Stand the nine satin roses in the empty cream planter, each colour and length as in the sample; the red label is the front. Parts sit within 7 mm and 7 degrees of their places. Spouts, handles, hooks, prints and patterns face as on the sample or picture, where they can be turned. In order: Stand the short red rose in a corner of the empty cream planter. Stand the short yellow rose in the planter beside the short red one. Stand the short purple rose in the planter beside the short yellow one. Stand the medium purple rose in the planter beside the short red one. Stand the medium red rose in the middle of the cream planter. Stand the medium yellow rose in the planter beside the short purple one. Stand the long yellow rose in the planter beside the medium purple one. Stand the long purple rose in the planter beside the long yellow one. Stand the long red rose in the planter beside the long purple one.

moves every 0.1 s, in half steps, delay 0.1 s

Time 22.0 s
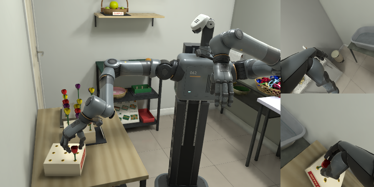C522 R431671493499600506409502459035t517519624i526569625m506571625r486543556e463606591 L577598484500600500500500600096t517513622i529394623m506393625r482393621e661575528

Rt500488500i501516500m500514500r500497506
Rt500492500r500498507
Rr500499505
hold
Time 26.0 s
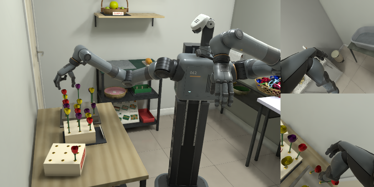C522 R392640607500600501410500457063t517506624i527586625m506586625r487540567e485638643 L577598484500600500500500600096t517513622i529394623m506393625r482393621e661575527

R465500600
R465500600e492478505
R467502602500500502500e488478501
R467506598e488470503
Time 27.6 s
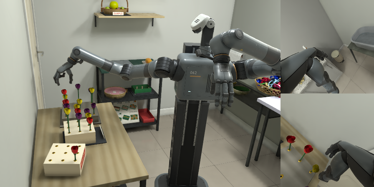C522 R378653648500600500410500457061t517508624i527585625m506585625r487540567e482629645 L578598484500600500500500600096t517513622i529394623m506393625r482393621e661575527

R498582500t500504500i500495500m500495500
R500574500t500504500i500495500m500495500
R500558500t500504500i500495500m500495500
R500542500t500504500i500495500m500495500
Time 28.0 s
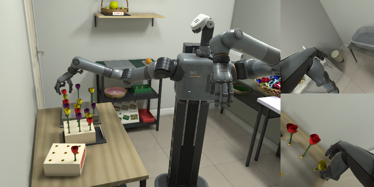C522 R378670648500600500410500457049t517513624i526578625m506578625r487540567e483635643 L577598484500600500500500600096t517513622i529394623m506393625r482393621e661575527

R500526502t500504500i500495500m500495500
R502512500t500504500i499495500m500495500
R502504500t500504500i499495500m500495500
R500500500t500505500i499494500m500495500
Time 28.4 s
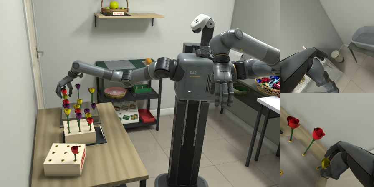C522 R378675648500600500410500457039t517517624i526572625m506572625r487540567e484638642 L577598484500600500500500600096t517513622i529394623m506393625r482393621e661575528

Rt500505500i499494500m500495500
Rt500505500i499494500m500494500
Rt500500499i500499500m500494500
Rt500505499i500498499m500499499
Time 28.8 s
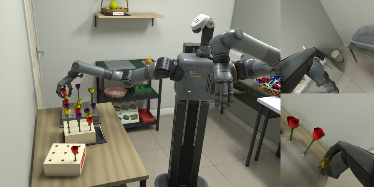C522 R378675648500600500410500457030t517520624i525567625m506567625r487540567e484638642 L577598484500600500500500600096t517513622i529394623m506393625r482393621e661575527

Rt501510498i500497499m500498498r500500498
Rt501512498i500496499m500498498r500500497
Rm500496498
R500496500i500494499m500495499r500500497
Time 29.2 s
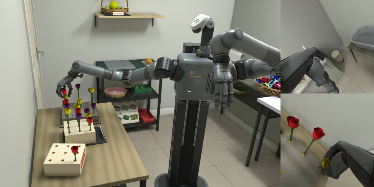C522 R378675648500600500410500457029t517522623i525567625m506567625r487540565e484638642 L577598484500600500500500600096t517513622i529394623m506393625r482393621e661575527

R500474500r500500497
R500450500r500500497
R502424500t501511498m500495498r500500497
R502404500r500500497
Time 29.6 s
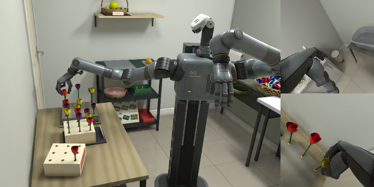C522 R378668648500600500410500457029t517522623i525566625m506567625r487540561e483636643 L577598484500600500500500600096t517513622i529394623m506393625r482393621e661575527

R502396498
R502394498r500501498
R502396494
R505398490e482458495
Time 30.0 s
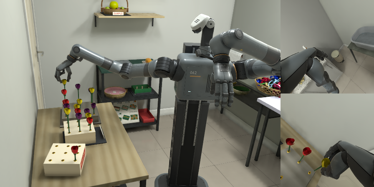C522 R378645648500600500410500457028t517522623i525566625m506567625r487541558e481627645 L577598484500600500500500600096t517513622i529394623m506393625r482393621e661575527

R514404479r500501499e481474487
R523416463e489486491
R534440444e502510498
R545462427
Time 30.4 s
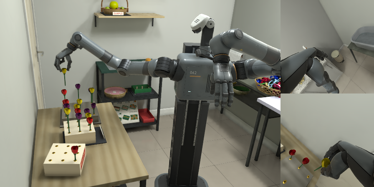C522 R382625642499600500410500457028t517522623i525566625m506567625r487542557e478621644 L577598484500600500500500600096t517513622i529394623m506393625r482393621e661575527

R552482415
R552492409
R551500407e514532501
R549504405e512526501
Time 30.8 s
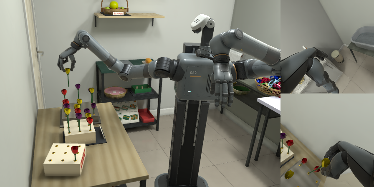C522 R392621623499600501410499457028t517522623i525566625m506567625r487542557e480629643 L577598484500600500500500600096t517513622i529394623m506393625r482393621e661575527

R549506405
R547506405
R545508403
R543508403
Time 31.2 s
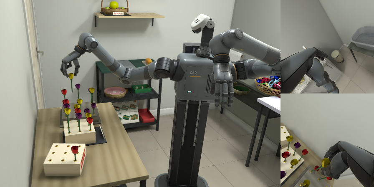C522 R403622602499600501410499457028t517522623i525566625m506567625r487542557e482634642 L578598484500600500500500600096t517513622i529394623m506393625r482393621e661575528

R541506403500502498500
R539504402
R537504402
R537506402498500500500
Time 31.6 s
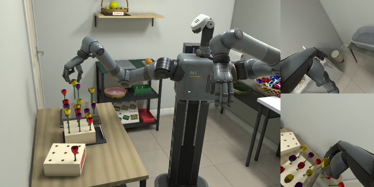C522 R412623580500600501409500458028t517522623i525566625m506567625r487542557e479636637 L577598484500600499500501600096t517513622i529394623m506393625r482393621e661575528

R535506400e480488473
R533506400
R531506402500500500500
R529506400
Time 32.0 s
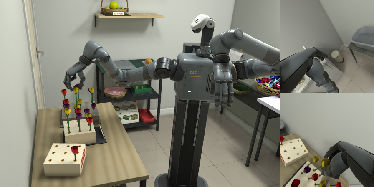C522 R419625558500600500409500458028t517522623i525566625m506567625r487542557e475634630 L577598484500600499500501600096t517513622i529394623m506393625r482393621e661575527

R527506398
R523506399e471464452
R521506399498502500500e473460452
R521510399e476458446
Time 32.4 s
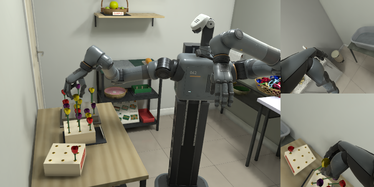C522 R424626538500600501409500458028t517522623i525566625m506567625r487542557e468628620 L577598484500600499500501600096t517513622i529394623m506393625r482393621e661575528

R519516401
R517524405
R514540419
R508560440
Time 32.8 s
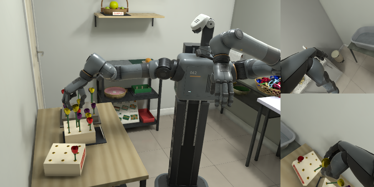C522 R429631514500600501409500459028t517522623i525566625m506567625r487542557e464619608 L578598484500600499500501600096t517513622i529394623m506393625r482393621e661575528

R504580466
R501590486498500500500
R500580498
R500558500
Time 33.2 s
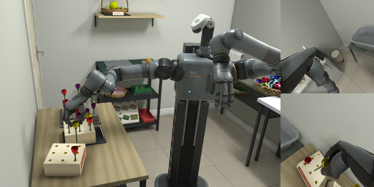C522 R430648507500600501409500459028t517522623i525566625m506567625r487542557e464620605 L577598484500600500500500600096t517513622i529394623m506393625r482393621e661575528

R502532500
hold
hold
hold
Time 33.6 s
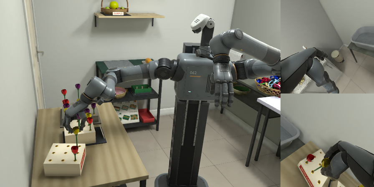C522 R430654507500600500409500459028t517522623i525566625m506567625r487542557e464623606 L577598484500600500500500600096t517513622i529394623m506393625r482393621e661575527

hold
R498504502
R498510502
R500512502
R500510500
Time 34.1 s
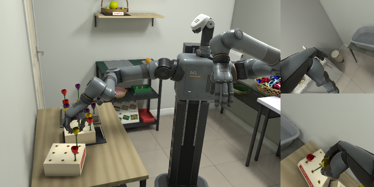C522 R430655507500600500409500459028t517522623i525566625m506567625r487542557e464623607 L577598484500600500500500600096t517513622i529394623m506393625r482393621e661575527

R500508500
R500510500
R500512500
R500510500
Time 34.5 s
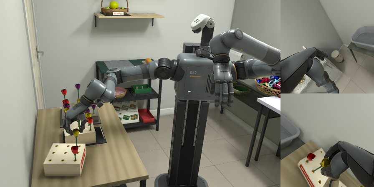C522 R429657507500600500409500459028t517522623i525566625m506567625r487542557e465624607 L577598484500600500500500600096t517513622i529394623m506393625r482393621e661575527

R500510502
R500512502
R500512500
R500510500
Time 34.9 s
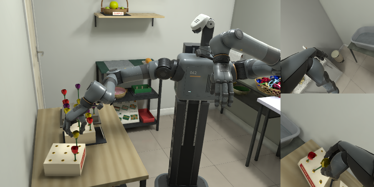C522 R429660507500600500409500459028t517522623i525566625m506567625r487542557e465625607 L577598484500600500500500600096t517513622i529394623m506393625r482393621e661575527

R500510500
R500510500
R500510500
R500510500
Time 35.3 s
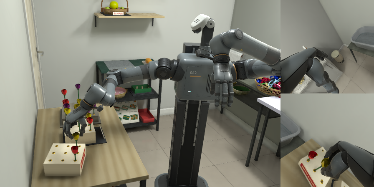C522 R429662507500600500409500459028t517522623i525566625m506567625r487542557e465626607 L577598484500600500500500600096t517513622i529394623m506393625r482393621e661575527

R500512500
R500512500
R500510500
R500510500
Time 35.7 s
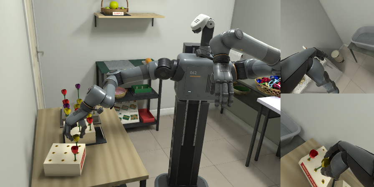C522 R429665507500600500409500459028t517522623i525566625m506567625r487542557e465626608 L577598484500600500500500600096t517513622i529394623m506393625r482393621e661575527

R500510502
R500512502t500511498i500494498r500501500
R500512500
R500510500
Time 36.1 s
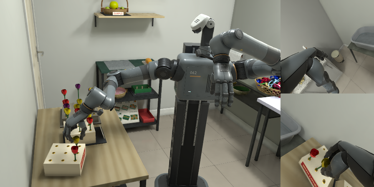C522 R429667507500600500409500459028t517522623i525566625m506567625r487542557e466627608 L577598484500600500500500600096t517513622i529394623m506393625r482393621e661575527

R500510500
R500512500
R500512500
R500510500
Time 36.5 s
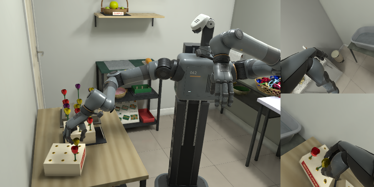C522 R429670507500600500409500459028t516522623i525566625m506567625r486543557e466628608 L578598484500600500500500600096t517513622i529394623m506393625r482393621e661575527

hold
hold
Rt502509499i500495499m500496499
Rt501504500i500498500m500498500
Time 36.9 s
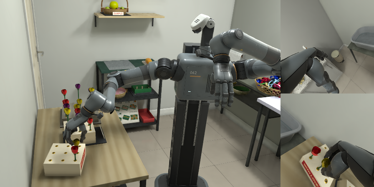C522 R429671507500600500409500459028t516522623i525566624m506567625r486543557e466629608 L578598484500600500500500600096t517513622i529394623m506393625r482393621e661575527

Rt500499500i500501500m500501500
Ri500501500m500501500
Rt500498500i500502500m500502500
Rt500498500i500502500m500502500
Rt500496500i500505500m500505500
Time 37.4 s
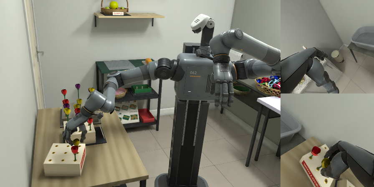C522 R429671507500600500409500459032t516520624i525568625m506568625r486543557e466629608 L578598484500600500500500600096t517513622i529394623m506393625r482393621e661575527

Rt500491500i501512500m500511500r500499504
Rt500487500i502516500m500516500r500497506
Rt501491500i501513500r500498507
Rr500499505
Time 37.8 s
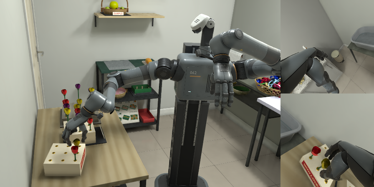C522 R429671507500600500409500459051t516511624i526579625m506579625r487541560e466629608 L577598484500600500500500600096t517513622i529394623m506393625r482393621e661575527

Rr500500504
hold
R502486500
R502470500
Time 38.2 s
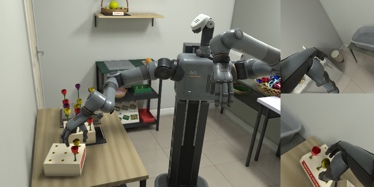C522 R429671507500600500409500459063t517507624i527586625m506586625r487540566e466629608 L577598484500600500500500600096t517513622i529394623m506393625r482393621e661575527

R502448500
R502430504e492474497
R501432518
R501446538
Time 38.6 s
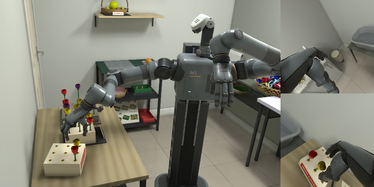C522 R429663507500600500409500459063t517506624i527586625m506586625r487540566e465625608 L577598484500600500500500600096t517513622i529394623m506393625r482393621e661575527

R504466564
R502480586502502500500
R501490598
R503494602500504500500e537526579
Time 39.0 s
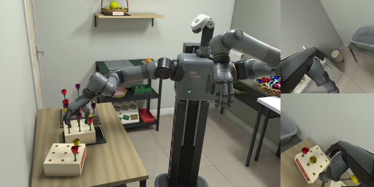C522 R430652521499600500409499460063t517506624i527586625m506586625r487540566e468628618 L578598484500600500500500600096t517513622i529394623m506393625r482393621e661575528

R503496602e543524579
R501496602502504500500e545520573
R501496602502506498500e549518570
R501498600502506498500e553516568
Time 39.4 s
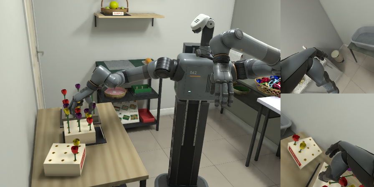C522 R430651541499600499408499462063t517506624i527586625m506586625r487540566e477634635 L577598484500600500500500600096t517513622i529394623m506393625r482393621e661575527

R501498600502506500500
R501496600500506500500e565536547
R501494602500506498500e568542535
R501496600502506498500e567548523
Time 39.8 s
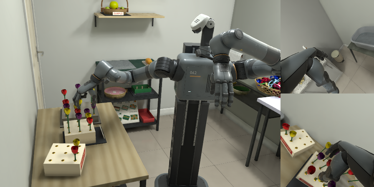C522 R430649566499600500406499467063t517506624i527586625m506586625r487540566e490639648 L577598484500600500500500600096t517513622i529394623m506393625r482393621e661575527

R501496600502504500500e565538521
R501496600502504500500e564522527
R501496600500504500500e557526512
R501496602500504500500e554528506
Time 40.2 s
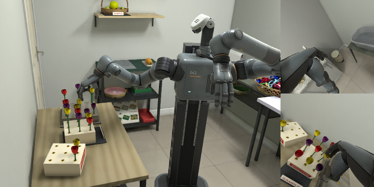C522 R430649586499600500405499470063t517506624i527586625m506586625r487540566e505647654 L577598484500600500500500600096t517513622i529394623m506393625r482393621e661575527

R501498600
R501498594502504498500
R501504576
R500512554500500500500e528512498
